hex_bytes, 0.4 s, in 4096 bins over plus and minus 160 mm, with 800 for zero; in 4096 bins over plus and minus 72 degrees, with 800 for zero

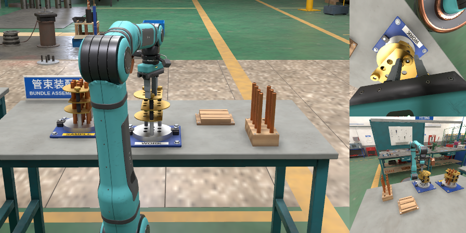R -90 480 1693, -1 100 1, -52 0 -85, 33. Base. Camera 680, 0 32 95, 100 0 0

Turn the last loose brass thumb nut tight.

800800800801804760B27800800800
